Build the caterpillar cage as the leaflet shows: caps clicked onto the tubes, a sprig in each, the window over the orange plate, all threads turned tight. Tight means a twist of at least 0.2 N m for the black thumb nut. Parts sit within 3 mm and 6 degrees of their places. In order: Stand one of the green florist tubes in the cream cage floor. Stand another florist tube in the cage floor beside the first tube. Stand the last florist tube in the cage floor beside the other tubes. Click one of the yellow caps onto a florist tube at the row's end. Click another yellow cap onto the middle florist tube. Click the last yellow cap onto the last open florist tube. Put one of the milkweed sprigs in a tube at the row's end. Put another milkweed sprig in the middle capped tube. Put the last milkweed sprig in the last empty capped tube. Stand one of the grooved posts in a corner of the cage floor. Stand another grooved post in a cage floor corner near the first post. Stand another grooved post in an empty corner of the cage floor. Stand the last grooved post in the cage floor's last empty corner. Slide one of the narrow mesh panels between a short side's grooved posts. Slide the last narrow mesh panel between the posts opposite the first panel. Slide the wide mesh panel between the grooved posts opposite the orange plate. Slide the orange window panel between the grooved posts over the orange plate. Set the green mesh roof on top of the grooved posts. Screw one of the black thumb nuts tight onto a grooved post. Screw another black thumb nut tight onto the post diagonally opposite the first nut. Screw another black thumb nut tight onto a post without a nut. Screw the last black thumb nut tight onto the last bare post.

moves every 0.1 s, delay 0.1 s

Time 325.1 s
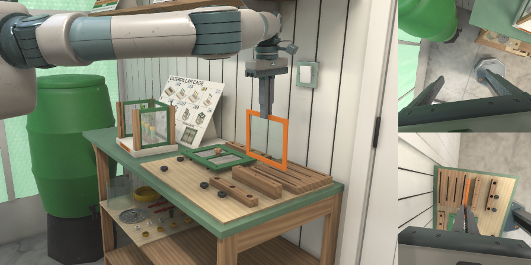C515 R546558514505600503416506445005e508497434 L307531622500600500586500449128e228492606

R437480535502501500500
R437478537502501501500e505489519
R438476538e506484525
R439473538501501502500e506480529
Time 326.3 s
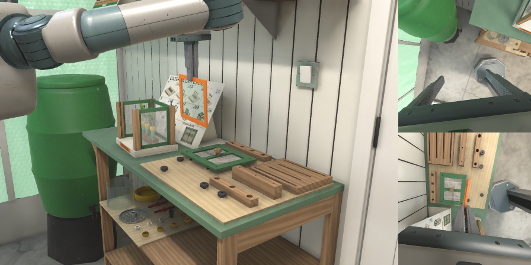C515 R489533551502600505415504448005e511479467 L306532623500600500586500449128e228492606

R440477541500500502500e490472558
R441479541e487474560
R440481541500500502500e483475561
R440482541e480476561
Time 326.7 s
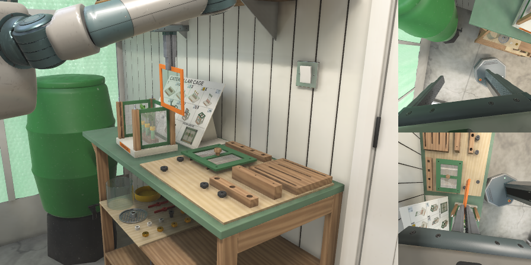C515 R470527565500600505415503448005e507470486 L306532623500600500586500449128e228492606

R440483541e476477561
R440484542500501501500e473478561
R440485542e469480561
R441486541500501502500e466482559
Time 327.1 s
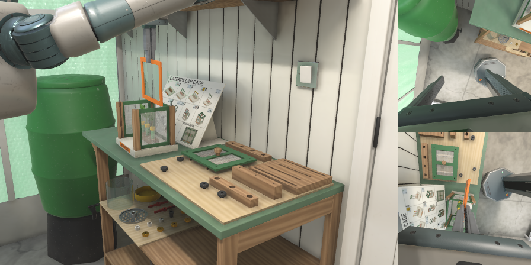C515 R450522579499600504414502449005e498462505 L306532623500600500586500449128e228492606

R445487538
R451490534
R460494528500500501500
R468500522
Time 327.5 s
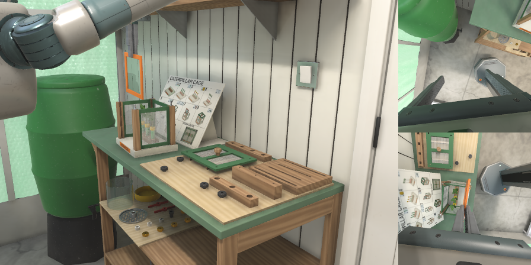C515 R433518591498600504414500449005e487458521 L306532623500600500586500449128e228492606

R478508514
R487515508
R494513503
R498508500
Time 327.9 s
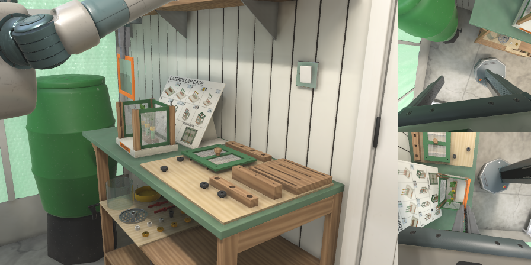C515 R428522595498600503414500449005e484459527 L306532623500600500586500449128e228492606

hold
hold
hold
hold
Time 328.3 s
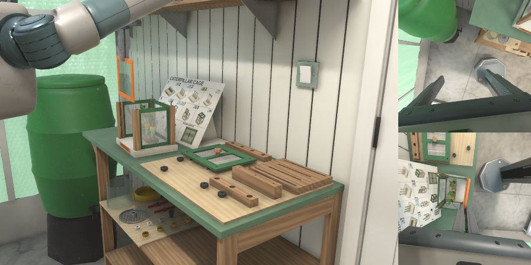C515 R427523595498600504414500449005e484460528 L306532623500600500586500449128e228492606

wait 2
R502499497
hold
R502499497
hold
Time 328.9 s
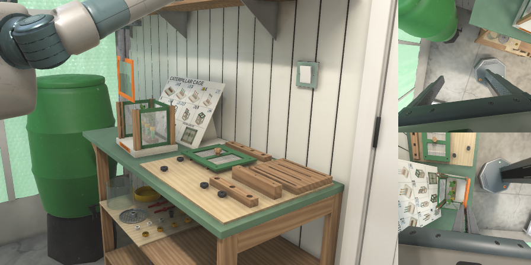C515 R428523595498600504414500449005e484460527 L306532623500600500586500449128e228492606

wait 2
R500500498
R500501498
R500503498
R500505498
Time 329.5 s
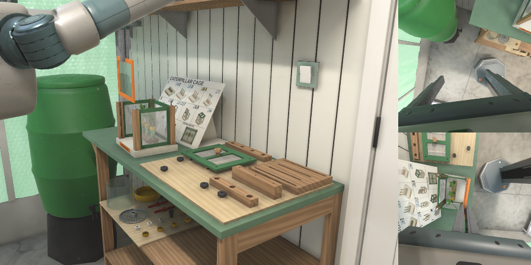C515 R428523595498600504414500449005e484460527 L306532623500600500586500449128e228492606

R501506498
R501507498
R501506498
R500506498
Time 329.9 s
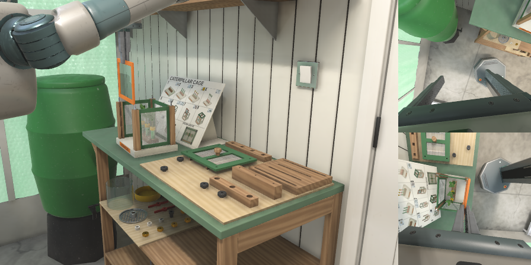C515 R428526595498600504414500449005e485461528 L306532623500600500586500449128e228492606

R500506499
R499507499
R499507499
R500507499
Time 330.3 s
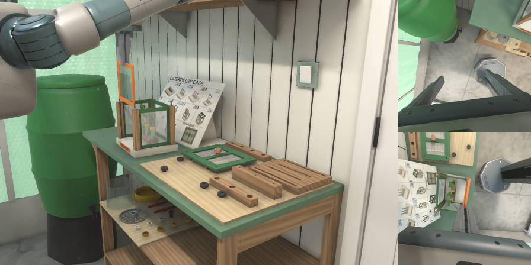C515 R428528595498600504414500449005e485463528 L306532623500600500586500449128e228492606

R501505498
R502504496
R502504496
R501505496
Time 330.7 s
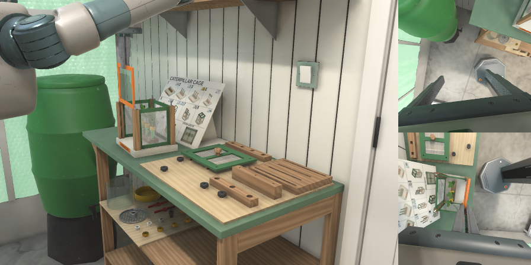C515 R428530595498600504414500449005e486464528 L306532623500600500586500449128e228492606

R500506498e500502502
R500506499e499501503
R500505500
hold
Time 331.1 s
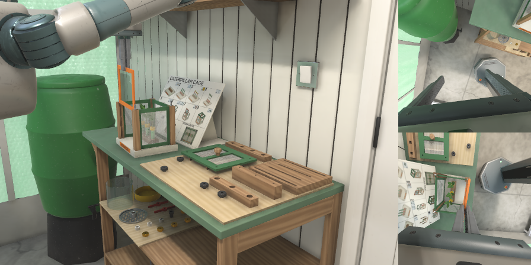C515 R428532595498600503414500449005e486464528 L306532623500600500586500449128e228492606

hold
R500499498
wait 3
R499507500499500499500 Le502504502
R499516502498500499500
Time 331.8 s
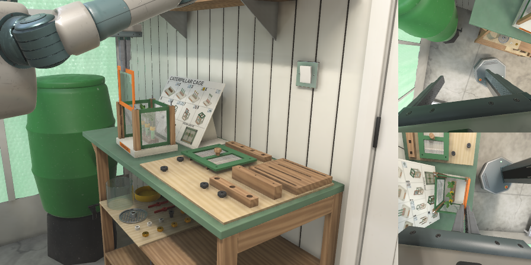C515 R428533595498600504414500449005e486464529 L306532623500600500586500449128e228492606

R498526503497500498500
R499531502
R499534500498500499500
R500535499
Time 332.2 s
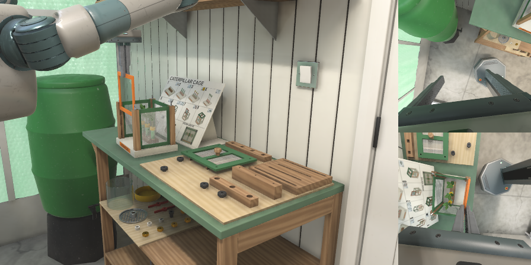C515 R427541596500600501414500449005e485469532 L306532623500600500586500449128e228493606

R500534498
R501534498
R500534498
R500535499
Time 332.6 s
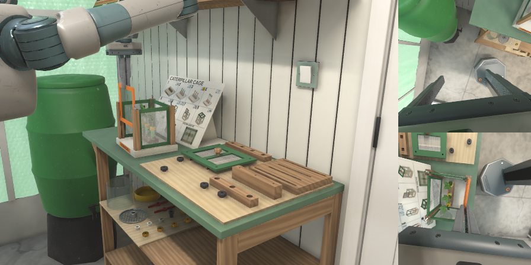C515 R427552596500600500414500449005e485476535 L306532623500600500586500449128e228493606

R500535499e501519506
R500534498e500517506
R501531498
R500527498
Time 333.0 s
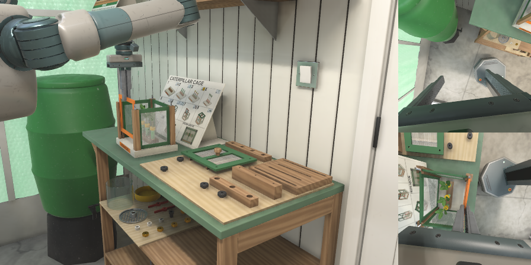C515 R427564596500600500414500449005e486482536 L306532623500600500586500449128e228493606

R500517498
R500508499
hold
hold
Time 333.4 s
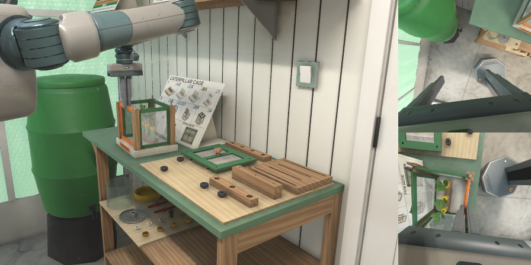C515 R427570596500600500414500449005e486484537 L306532623500600500586500449128e228493606

R501499498
hold
R501499498500500500521
hold
hold
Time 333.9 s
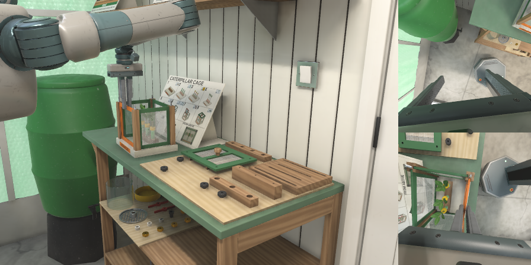C515 R427570596500600500414500449026e486484537 L306532623500600500586500449128e228493606

hold
hold
hold
R500489499
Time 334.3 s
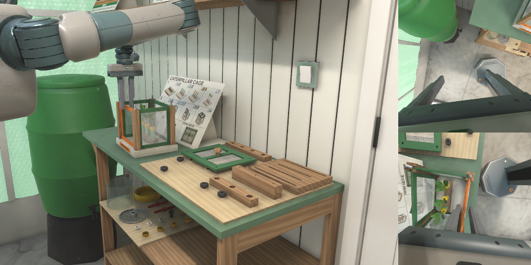C515 R427570596500600500414500449026e486484537 L306532623500600500586500449128e228493606

R501479498
R506471496501497500500
R512471493501494500500
R526477487501488500500
